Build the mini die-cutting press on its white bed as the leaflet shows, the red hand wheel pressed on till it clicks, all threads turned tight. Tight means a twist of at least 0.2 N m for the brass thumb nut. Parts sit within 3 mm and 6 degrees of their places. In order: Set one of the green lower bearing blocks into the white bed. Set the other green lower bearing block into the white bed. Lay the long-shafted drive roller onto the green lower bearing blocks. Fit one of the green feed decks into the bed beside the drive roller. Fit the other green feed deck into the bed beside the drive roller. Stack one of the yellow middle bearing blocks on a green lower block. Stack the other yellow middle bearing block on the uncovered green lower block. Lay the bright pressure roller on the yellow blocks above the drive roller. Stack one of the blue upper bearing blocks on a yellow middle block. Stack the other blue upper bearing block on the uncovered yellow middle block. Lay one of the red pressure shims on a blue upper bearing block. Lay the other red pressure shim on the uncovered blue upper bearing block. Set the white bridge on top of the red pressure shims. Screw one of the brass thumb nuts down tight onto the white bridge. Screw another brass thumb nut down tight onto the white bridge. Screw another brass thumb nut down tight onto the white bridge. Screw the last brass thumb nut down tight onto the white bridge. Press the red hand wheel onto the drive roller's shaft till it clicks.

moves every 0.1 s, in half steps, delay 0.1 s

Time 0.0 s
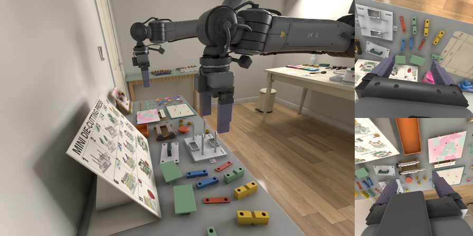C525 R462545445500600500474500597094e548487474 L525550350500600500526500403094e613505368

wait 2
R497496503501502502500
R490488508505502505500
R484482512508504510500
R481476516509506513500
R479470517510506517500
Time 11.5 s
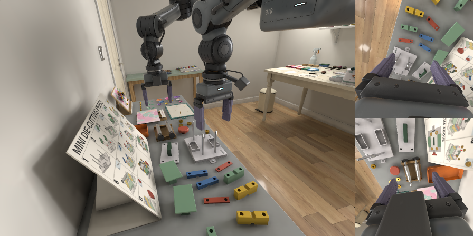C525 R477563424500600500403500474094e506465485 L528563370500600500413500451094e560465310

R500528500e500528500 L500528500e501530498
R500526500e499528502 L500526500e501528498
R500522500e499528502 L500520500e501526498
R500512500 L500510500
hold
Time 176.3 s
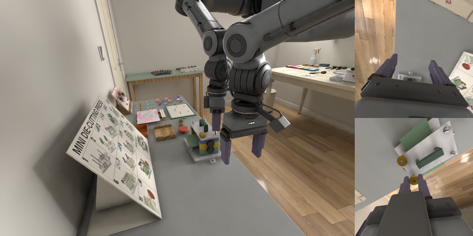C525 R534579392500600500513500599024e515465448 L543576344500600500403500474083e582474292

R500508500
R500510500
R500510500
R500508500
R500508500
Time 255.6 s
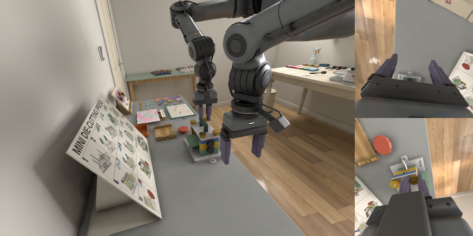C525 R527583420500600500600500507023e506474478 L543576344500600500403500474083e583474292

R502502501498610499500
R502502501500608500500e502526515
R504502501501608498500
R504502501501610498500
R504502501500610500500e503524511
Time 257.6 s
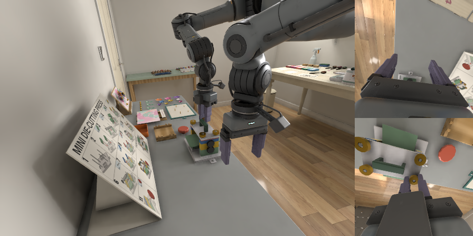C525 R527583420500600500444500583023e508486484 L543576344500600500403500474083e582474292

hold
hold
R501502498500500500500
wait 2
R500500500500500500500
hold
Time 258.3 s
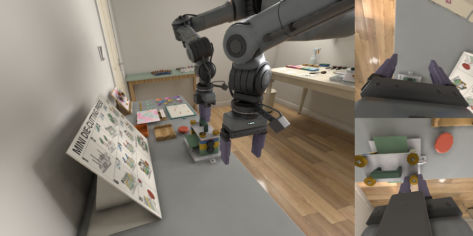C525 R527583420500600500461500592023e508488485 L543576344500600500403500474083e582474292

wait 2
R501500498500498500510
hold
R501502498500496500500
R501502498500488500500
R500500500500450500500
R499498502500410500500
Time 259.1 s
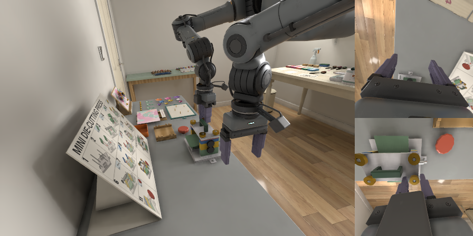C525 R527584420500600500456500590033e508488485 L543576344500600500403500474083e582474292

R499500502500394500500e494472490
R500502500500392500500
R499500498500390500500
R500500500500390500500e497474489
R500500500500390500500
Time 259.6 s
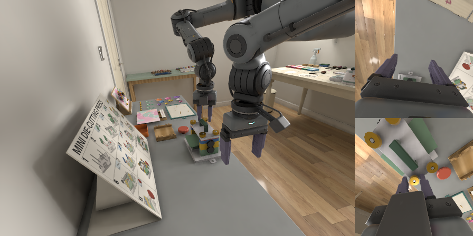C525 R527584420500600500401500515033e507482482 L543576344500600500403500474083e582474292

R500498500500392500500e497470487
R502500501500392500500
R500500500500390500500e498468483
R500500500500390500500
R500498500500392500500
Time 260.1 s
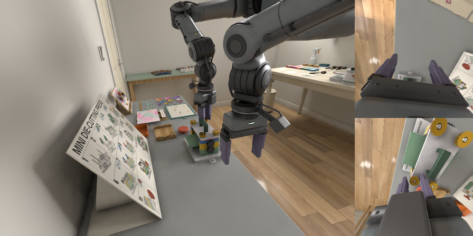C525 R527584420500600500438500422033e506474478 L543576344500600500403500474083e582474292

R500500500500392500500e501468480
R500500500500390500500
R500500500500390500500e502490494 Le500500500
R500500500500392500500e499508504
R500500500500392500500e499504502
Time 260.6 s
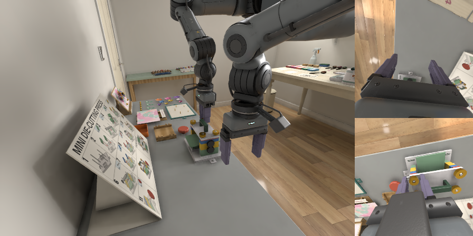C525 R527584420500600500537500407033e507467474 L543576344500600500403500474083e582474292

R500500500500390500500e499502502
R500500500500390500500e500500500 Le499504502
R500500500500390500500e499500502 Le500498500
R500500500500392500500e501498498 Le500498500
R502500501500392500500e501500498
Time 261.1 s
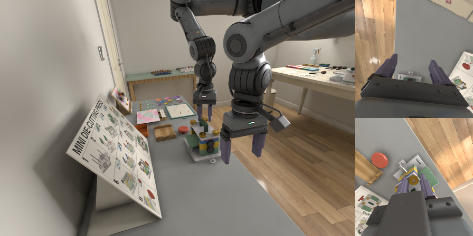C525 R527583420500600500599500486033e507467474 L543576344500600500403500474083e582474292

R500500500500390500500e500498500 Le502504499
R500500500500390500500e499502502
R498498499500390500500e501498498
R500500500500398500500
R500500500500438500500
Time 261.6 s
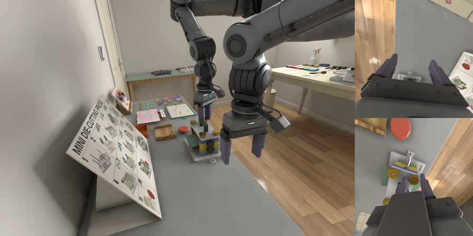C525 R527583420500600500561500579033e507467474 L543576344500600500403500474083e583475292

R500500500500480500500
hold
R500500500500500500500
R498500499500500500486
hold
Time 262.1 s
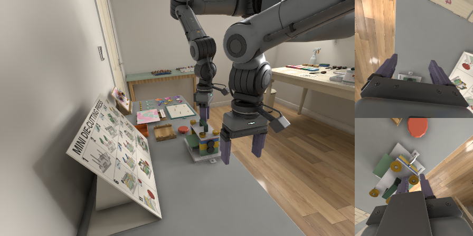C525 R527583420500600500537500593033e507465472 L543576344500600500403500474083e583475292

R500500500500502500500
R500500500500504500500
R500500500500512500500
R500500500500550500500
R502500501500588500500
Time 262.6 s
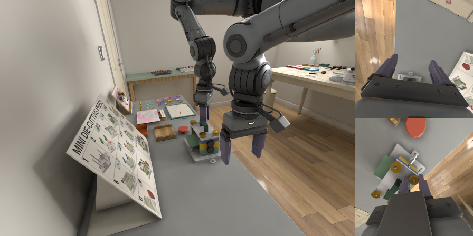C525 R527583420500600500546500589024e507466473 L543576344500600500403500474083e583475292

R502500501500604500500
R502500501500610500500
R502500501500610500495
R502500501500610500500e500524515
R502500501498608499500
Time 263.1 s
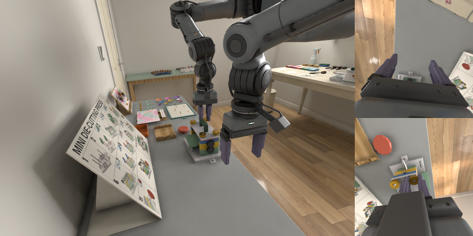C525 R527583420500600500600500508023e506474478 L543576344500600500403500474083e583475292

R502500501498608499500
R502500501500610500500
R502500501501608498500
R502500501501608498500
R502500501500610500500e504522509
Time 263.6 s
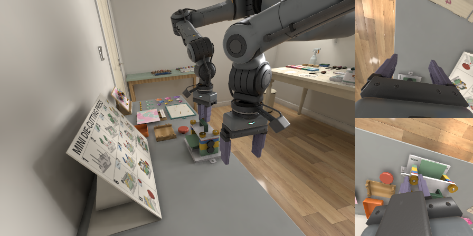C525 R527583420500600500557500418023e507482482 L543576344500600500403500474083e583474292

R502502501500610500500
R502502501500608500500e499500502
R502502499500608500500
R502502499500610500500e499502502
R502502499498610499500e500498500
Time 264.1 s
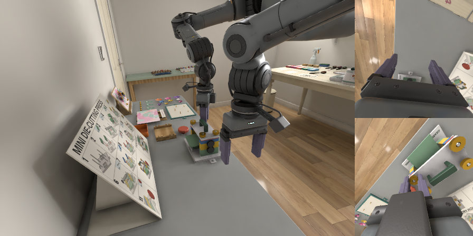C525 R527584420500600500457500410023e508486484 L543576344500600500403500474083e583474292

R502502499498608499500
R502502499500610500500e499500502
R502502499500610500500e499496498
R502502499500608500500e499496498
R502502499500610500500e499500502
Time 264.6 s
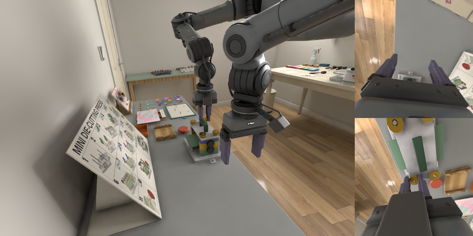C525 R527584420500600500400500492023e508485484 L543576344500600500403500474083e583474292

R502502499500610500500
R502502499500608500500e504520509
R502502499500608500500e500502500
R501502498500602500500e499496498
R501502498500562500500
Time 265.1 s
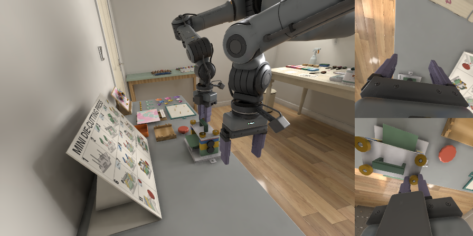C525 R527584420500600500443500582023e508487485 L543576344500600500403500474083e583474292

R501502498500522500500
hold
hold
R500500500
hold
hold
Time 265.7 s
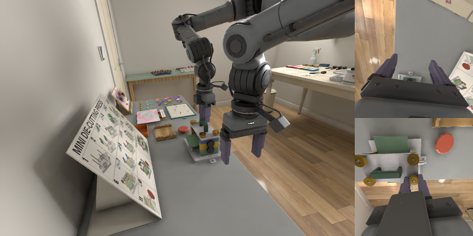C525 R527584420500600500459500591023e508487485 L543576344500600500403500474083e583474292

hold
R501500498500500500510
R501500498500498500500
R501502498500496500500
R500502500500488500500
R499500502500450500500
R499498502500410500500
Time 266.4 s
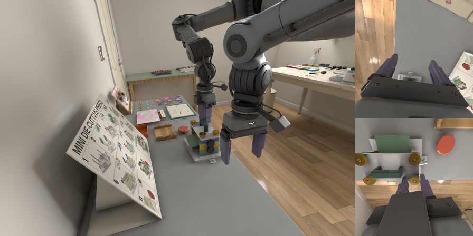C525 R527584420500600500455500589033e508487484 L543576344500600500403500474083e583474292

R500500500500392500500e495472486
R501500498500388500500
R501500498500388500500
R500500500500390500500e496468484
R499500502500390500500
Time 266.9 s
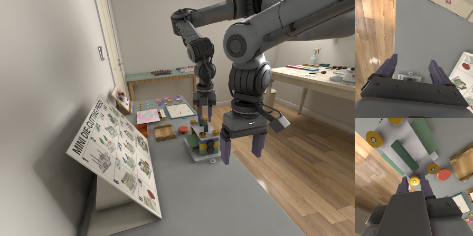C525 R527584420500600500401500512033e507481482 L543576344500600500403500474083e583474292

R500498500500390500500
R500500500500390500500
R500500500500390500500e499466481
R500500500500390500500
R500498500500388500500
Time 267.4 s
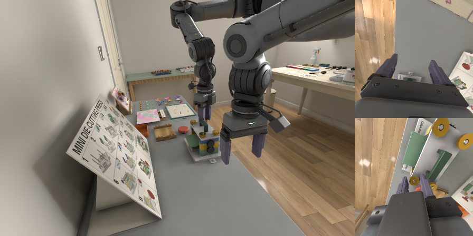C525 R527584420500600500441500420033e506473477 L543576344500600500403500474083e583475292

R500498500500388500500
R500502500500390500500e500490492
R500500500500390500500
R500500500500390500500e500500500 Le500498500
R502502501500388500500e498510506
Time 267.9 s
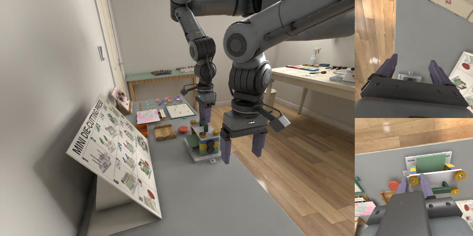C525 R527584420500600500542500409033e507467473 L543576344500600500403500475083e583474292

R502500501500390500500e499504504
R498500499500390500500e500498500 Le500500500
R498500499500390500500e500498500
R500500500500388500500e500498500 Le502504499
R502498501500396500500e499502502
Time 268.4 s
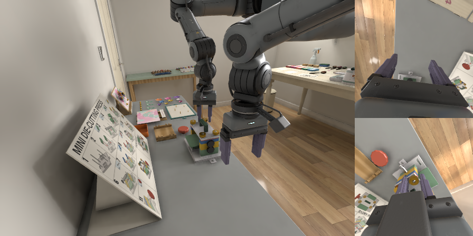C525 R527584420500600500600500492033e507468474 L543576344500600500403500474083e583475292

R500498500500436500500
R500502500
hold
hold
R500500500500500500481
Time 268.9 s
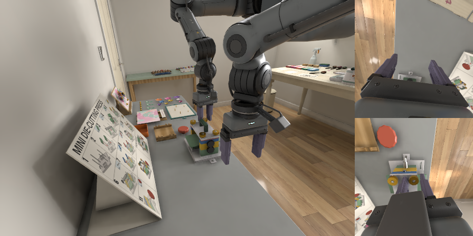C525 R527584420500600500591500541033e507468474 L543576344500600500403500474083e583475292

R500500500500502500500
R500500500500504500500
R500500500500512500500
R502500501500544500500
R502500501500580500500
R502500501501596498500
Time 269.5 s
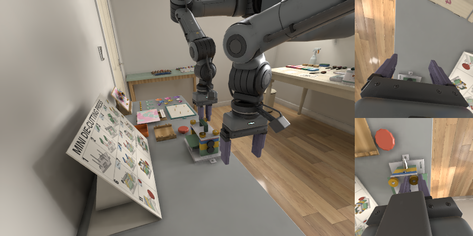C525 R527584420500600500597500526023e507469475 L543576344500600500403500474083e583475292

R502500501500600500500
R502500501500600500500
R502500501498600499500e500520516
R502500501498600499500
R502500501500600500500
